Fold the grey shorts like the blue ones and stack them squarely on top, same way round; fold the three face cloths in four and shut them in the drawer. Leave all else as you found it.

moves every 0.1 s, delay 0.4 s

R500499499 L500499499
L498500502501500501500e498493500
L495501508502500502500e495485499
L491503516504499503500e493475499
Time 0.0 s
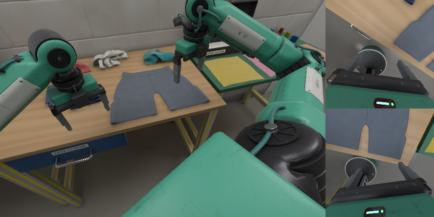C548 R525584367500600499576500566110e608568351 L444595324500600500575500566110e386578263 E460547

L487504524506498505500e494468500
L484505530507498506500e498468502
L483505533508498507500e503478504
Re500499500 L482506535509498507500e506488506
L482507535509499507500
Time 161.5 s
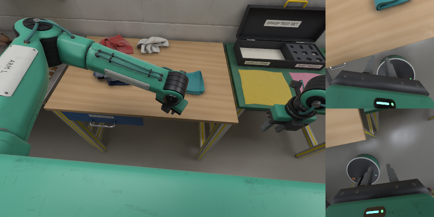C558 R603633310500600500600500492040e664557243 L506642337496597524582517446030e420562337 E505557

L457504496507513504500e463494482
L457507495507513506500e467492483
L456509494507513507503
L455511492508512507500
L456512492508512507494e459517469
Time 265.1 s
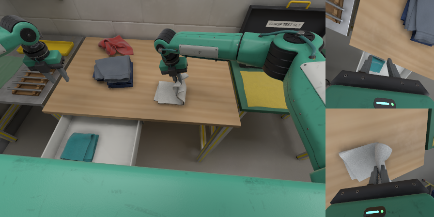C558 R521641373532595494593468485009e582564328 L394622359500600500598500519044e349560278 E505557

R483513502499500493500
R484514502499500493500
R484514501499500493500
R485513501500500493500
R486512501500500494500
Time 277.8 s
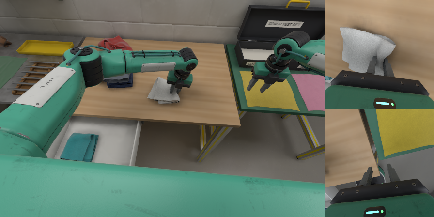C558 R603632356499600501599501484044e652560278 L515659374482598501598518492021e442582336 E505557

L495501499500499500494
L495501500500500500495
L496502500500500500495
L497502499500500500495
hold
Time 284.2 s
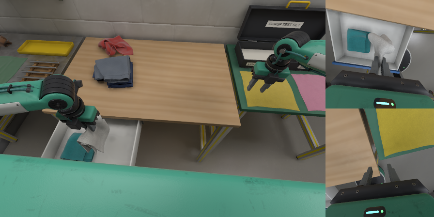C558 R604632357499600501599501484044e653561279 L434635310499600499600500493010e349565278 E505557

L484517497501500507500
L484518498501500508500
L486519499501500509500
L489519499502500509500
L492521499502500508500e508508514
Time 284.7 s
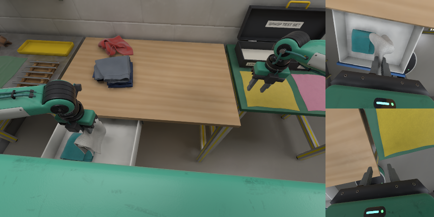C558 R604632357499600501599501484044e653561279 L428640310492600500599508492010e348566277 E505557

L494523499501499507500
L496524500500500506500
L497523499500500506500
L501518499501500505500
L506512498501500503500
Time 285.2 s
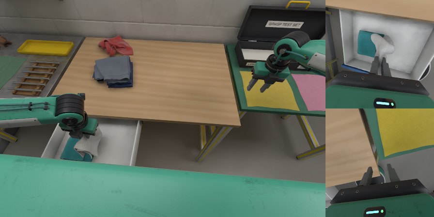C558 R604632357499600501599501484044e653561279 L422651309478597502597523493010e350570280 E505557

L515508498
L523506497500500501500
L525507497
L524508497
L522510498
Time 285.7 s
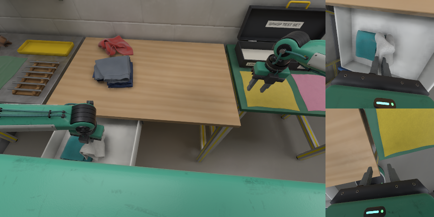C558 R604632357499600501599501484044e653561279 L423661309470595502595530493010e355577286 E505557

L521512497e520514519
L519513497
L518513498
L517515498
L516517498
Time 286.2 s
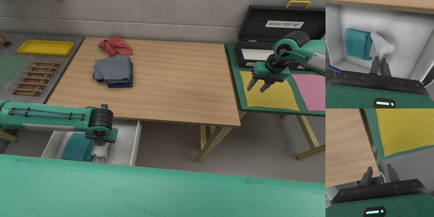C558 R604633357499600501599501484044e653561279 L436666308470595502595531493010e364585296 E505557

L516518498
L515517498
L514517497500500498500
L512516498
L508512499500500498500
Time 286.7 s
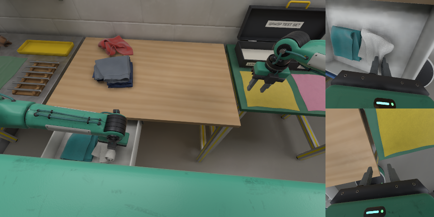C558 R603632357499600501599501484044e653561279 L445675308469595502595531493010e373593303 E505557

L506508499e506504503
L503504499e503500503
Le502499503
hold
hold
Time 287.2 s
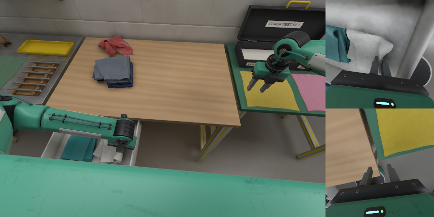C558 R603632357499600501599501484044e653561279 L451683307472596502596528493010e379600305 E505557

L501499499500500497514
L503499499500500494522
L505499499500500491500
L506498499499500489506
L505495498499500488500
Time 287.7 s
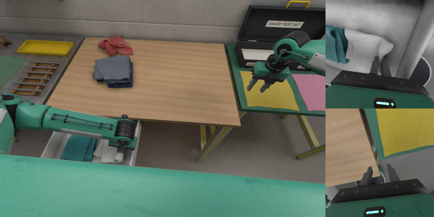C558 R603632357499600501599501484044e653561279 L452684307473596502596527493010e380600306 E505557

L504490498499500489500
L503483498500500492500
L503478499500500495500
L501476500500500497500
L499477501500500498505
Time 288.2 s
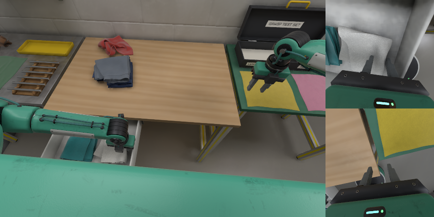C558 R603632357499600501599501484044e653561279 L455682307490600501599510493037e374597301 E505557

L498478501500500498500
L497478501500500498497e493485500
L495479502
L495482503499500499500
L496486502
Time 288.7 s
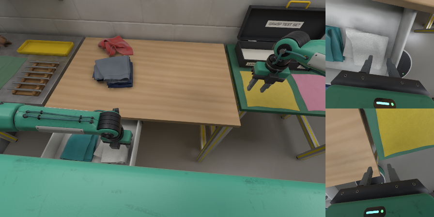C558 R604632357499600501599501484044e653561279 L456671307498600501600502493042e368592298 E505557

L497490501
L498494500
hold
hold
hold
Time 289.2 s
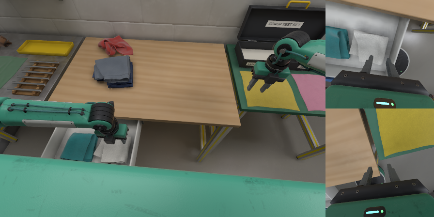C558 R604632357499600501599501484044e653561279 L454662309500600500600500493040e364585297 E505557

R493499500500503500500 L499492500500501500504
R485499502500506500500 L497483501500502500500
R476499505500509499500 L495473503501504500500
R470499506499511499500e485499524 L494466505500505500500
R466499507499513500500e483499526 L492462508500506500500
R464498507500515500500 L491463511500506500500
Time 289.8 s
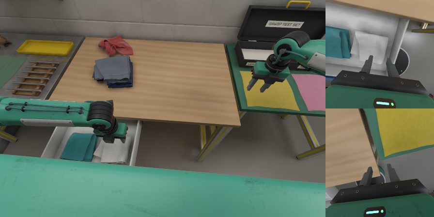C558 R603632357499600501598501482044e652561279 L453660309500600500600500492044e364584297 E505557

R463499506500516500500 L490467512500506500500
R464498506500515500500 L489471514500506500500e494481495
R465499506500515500500 L487475518500508501500e494481496
R466499506500515500500 L486478523500509501500
R467500505500516500500 L485480527500508500500
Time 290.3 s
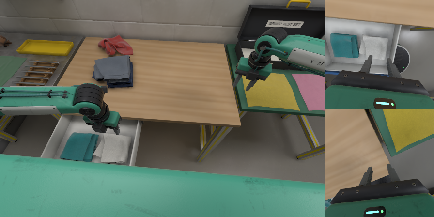C558 R589632360500600500593500464044e645560290 L450644312500600500599500484044e360575295 E505557

R467499505501516501500 L484482531500508500500
R467499505501515501500 L483483534500509500500
R468499505500515500500 L483485535500509500500
R469499505500515500500 L484487536501508500500
R468499506500515500500 L486488536501508501500
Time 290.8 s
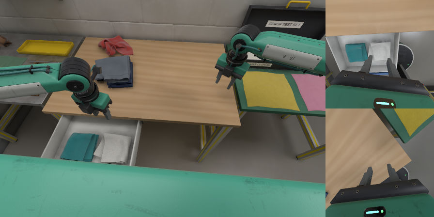C558 R568632364501600499577499437044e635562302 L443629324500600500595500469044e356566292 E505557

R468499506500515500500 L488490533500508501500
R469500506500515500500 L490491532500508500500
R469500506501515500500 L491491531501508500500e507495511
R469499506501515500500 L491492530501507501500
R469499507500515501500 L492492530501507501500
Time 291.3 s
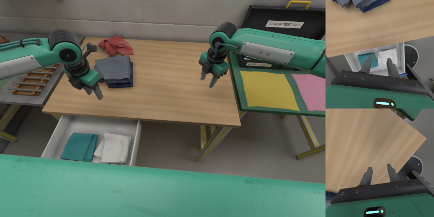C558 R551632367501600500556499417044e623563311 L434622343501600500589500454044e356563292 E505557

R469499507500515501500 L493493530500507500500
R469499507500516500500 L494494531500507500500
R470499507501515500500 L495495530501507500500
R472499507501514500500 L495495528501507500500
R475499507500513500500 L496496525501506501500
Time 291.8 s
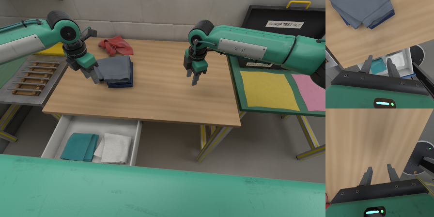C558 R534632371501600499531499405044e610565319 L429618360500600500582500442044e360561297 E505557

R480499505500510501500 L499497519501505501500
R487499503501507501500 L500498513500503500500
R494499501501504500500 L500498506500502500500
hold
hold
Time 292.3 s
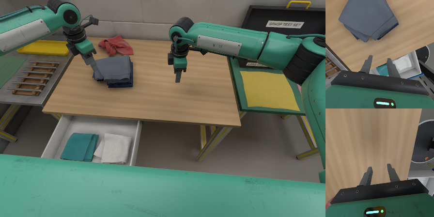C558 R518633375501600499504499400044e595566325 L425616375501600500574500432044e365562304 E505557

R501498499
L501499499
hold
R502499499 L502499499
R503499499
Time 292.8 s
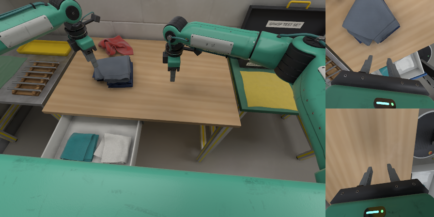C558 R514633377501600500497500400044e591566326 L425616379500600500571500430044e367562306 E505557

hold
hold
hold
B501500501
B506500503
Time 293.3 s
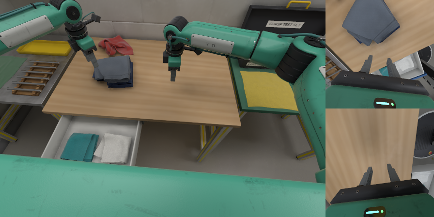C558 R515632377501600500497500400044e592566326 L425616379500600500571500430044e367562306 E505557

B514499507
B522498511
B530498515
B537498518
B543498522
B547498524
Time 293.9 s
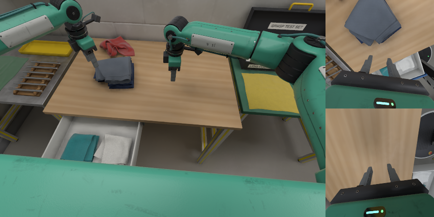C558 R515632377501600500497500400044e592566325 L425616380500600500571500430044e368562307 E505557

B551498526
B554498527
B555498528
B555497528
R501499498 B553497527
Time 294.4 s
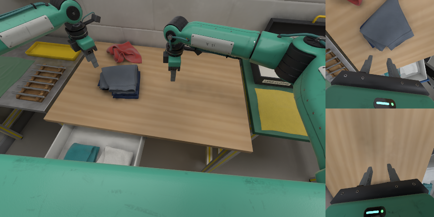C558 R515633377501600500498500400044e592566322 L425616379500600500571500430044e368562305 E505557

B551498526
B546498524
B541498521
B535498518
B527499514
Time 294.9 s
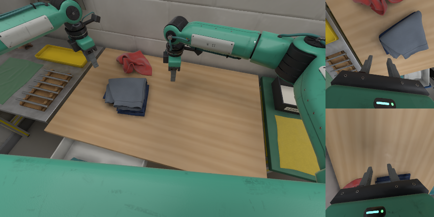C558 R515633376501600500498500400044e592566322 L425616379500600500571500430044e368562304 E505557

B519499510
B511499506
hold
hold
hold
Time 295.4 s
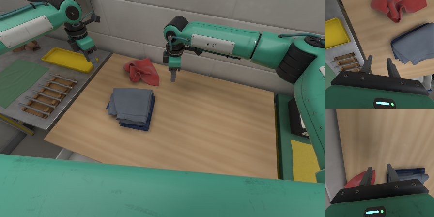C558 R515633376501600500497500400044e592566323 L425616379500600500571500430044e367562305 E505557

hold
hold
R495501503500501500500
R488503506500503500500
R480508510500504500500
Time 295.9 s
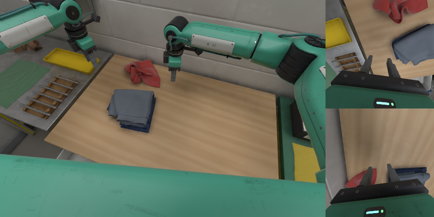C558 R515632377501600500498500400044e592566326 L425616379500600500571500430044e367562306 E505557

R475512513500506501500
R474517515500506501500
R476521515501506500504
R479524513501505500500
R482525511
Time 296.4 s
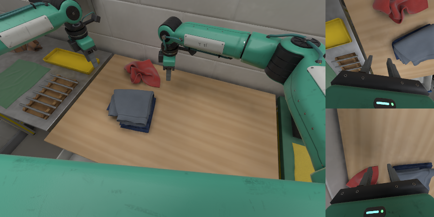C558 R509635380501600499493500400044e586567327 L425616379500600500571500430044e367562306 E505557

R488521508501502500500
R493516505
R498508502
R500502500500500501503
hold
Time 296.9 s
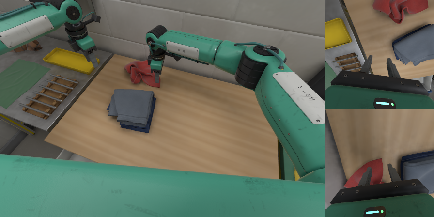C558 R497647388500600499485499401048e568574328 L425616379500600500571500430044e367562306 E505557

R501499498500500500495
hold
hold
hold
R500501499501500500500
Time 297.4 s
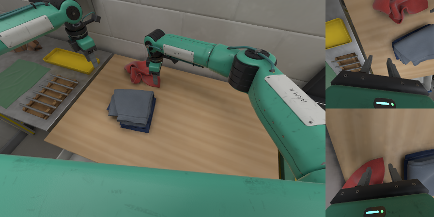C558 R496651389500600499483499401051e563577327 L425616379500600500571500430044e367562306 E505557

R500504500502499500500
R499509500502498500500
R499512501502498500500
R499513501503498500500
R499512501503498500500
R499510500
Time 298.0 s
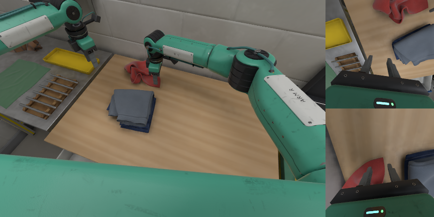C558 R495651389501600500484500401047e563577327 L425616379500600500571500430044e367562306 E505557

R500507500502499501500
hold
hold
hold
hold
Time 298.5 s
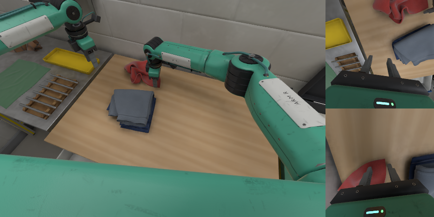C558 R494659390501600504487504401047e561580326 L425616379500600500571500430044e367562306 E505557

R500500499
R500501499
R501502499
R501502499
R501503499
R501502499
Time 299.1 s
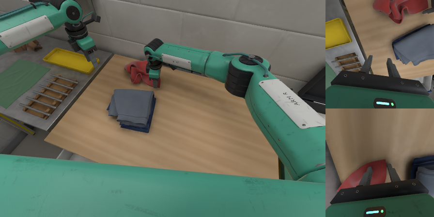C558 R494660390500600506488506401047e562581326 L425616379500600500571500430044e368562306 E505557

R501502499500500500497
R501502499500500500490
R501503499500500500494
R502503500500500500503
R502502501500500500495
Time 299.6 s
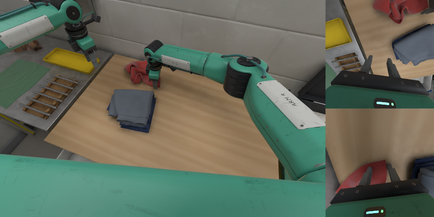C558 R494661390500600506488506401047e561582326 L425616379500600500571500430044e368562306 E505557

R502502502
R501502502499500500493
R502502502
R501502501499500500495
R501502501
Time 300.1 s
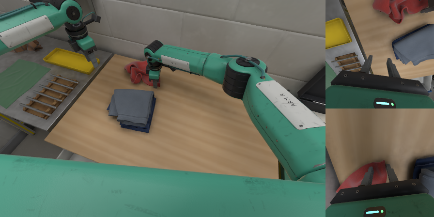C558 R494662391500600507488507401034e560582326 L425616379500600500571500430044e368562307 E505557

R501502501500500500495
R502502502
R502502501500500500494
R502502502
R501502501500500500495
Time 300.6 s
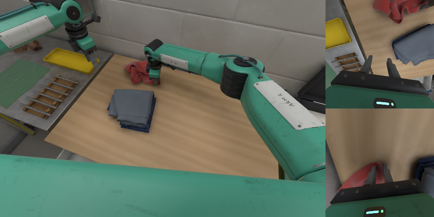C558 R494662393500600506488506401021e558582326 L425616379500600500571500430044e368562307 E505557

R502502502
R502502502
R502502502
R501502501
hold
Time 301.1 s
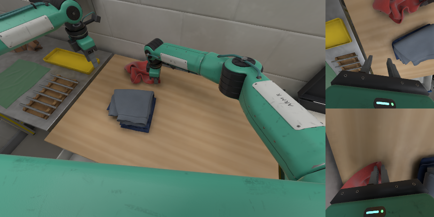C558 R495662394500600506488506401008e557582326 L425616379500600500571500430044e368562307 E505557

hold
hold
hold
hold
hold
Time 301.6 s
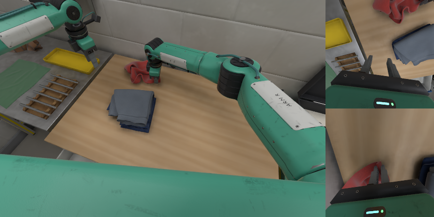C558 R495662395500600506488506401008e556582326 L425616379500600500571500430044e368562307 E505557

hold
R503496498498498500500
R505490497497496500500
R509485495496493501500
R512482492496490501500
R518484488497488500500
R521487484499487500490
R526491480500486500500
R528493479500486500500
R528496479499486500500
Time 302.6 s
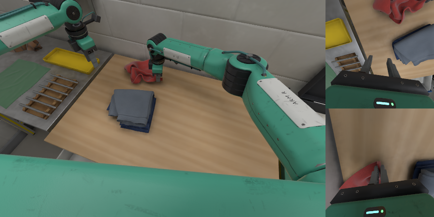C558 R498656393500600501498501400006e561579326 L425616379500600500571500430044e368562306 E505557

R527497481499487500500
R527498482500488500500
R527499484500489500500
R528499484500489500500
R528499484500490500500
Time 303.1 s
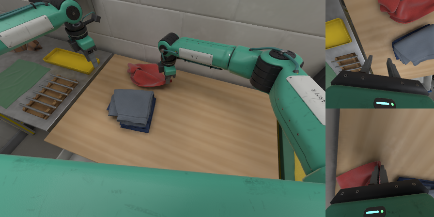C558 R510652384500600500523500403005e581576326 L425616379500600500571500430044e367562306 E505557

R528499484500490500500
R528500485499490500500
R529500485499490500500
R529500486500491500500
R529499486500493500500
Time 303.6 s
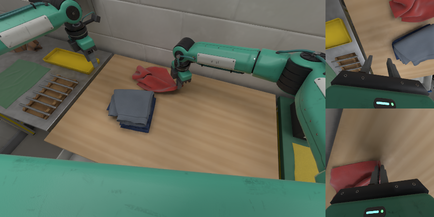C558 R525652376500600500542500409005e598575322 L425616379500600500571500430044e367562306 E505557

R528499486500494500500
R528500486500494500500
R528500487500493500500
R527500488500494500500
R525500488500495499500
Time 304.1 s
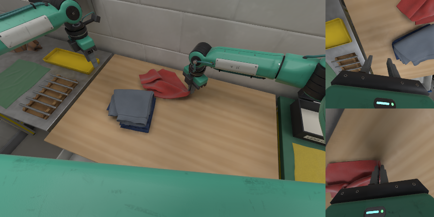C558 R540652369499600500556500417005e613573316 L425616379500600500571500430044e367562306 E505557

R520500491500496499500
R514500494500496500500
R507500496
hold
hold
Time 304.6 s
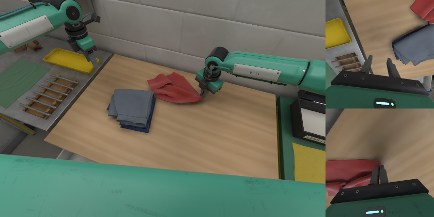C558 R554652363500600500565500424005e625572308 L425616379500600500571500430044e367562306 E505557

hold
hold
R503499499500500500500 L508498496500502500500
R506499498 L517499494500504500500
R510499497500501500500 L527500492500507500500
R513499496500502500500 L535500490500509500500
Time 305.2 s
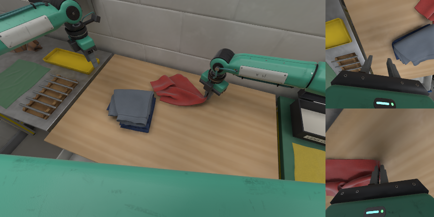C558 R557653361500600500567500426005e628572306 L425616379500600500571500430044e367562306 E505557

R514499496500502500500 L541500488500511500500
R515499496500502500500 L544501487500512500500
R515499496500502500500 L545503487501512500500e522501519
R514499496500502500500 L544503487501512500500
R513499496500502500500 L544503487500512500500
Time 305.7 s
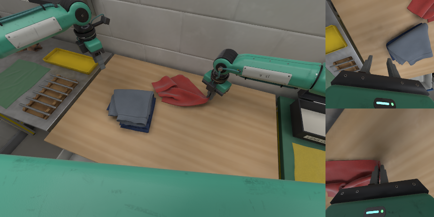C558 R561652360500600500566500425005e631572304 L435616377500600500564500423044e371563310 E505557

R513499496500502500500 L544504487500513500500
R513499496500502500500 L544505488500514500500
R512499496500502500500 L544506488500514500500
R512499497500503500500 L544507488500514500500e532502518
R512500497 L544508488500514500500
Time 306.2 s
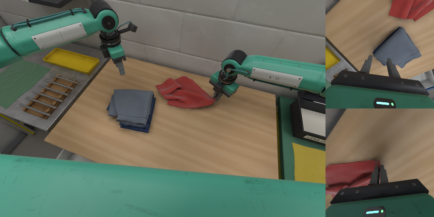C558 R568652359500600499563500422005e635571300 L458618371500600500546500411044e381564319 E505557

R511500497500502499500 L544509488500514500500
R511500497500502499500e504497496 L543511488500514500500
R510499497500503500500e504496496 L542512489500514499500
R510499496 L541513490500514499500
R511499496500503500500 L539515489500512500500
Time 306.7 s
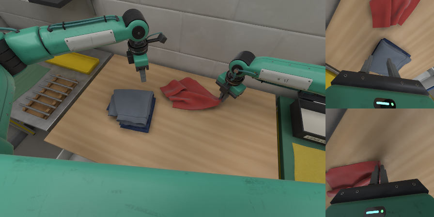C558 R575652357500600499560500420005e639570296 L482622365500600500521500402044e397566329 E505557

R511499496500503500500 L538518490500511500500
R510499497500503500500 L537521490501510499500
R510499497500503500500 L536523491501510499500
R509499496500503500500 L533525491500509500500e534512502
R508499496500503499500 L529524492500508500500e531511501
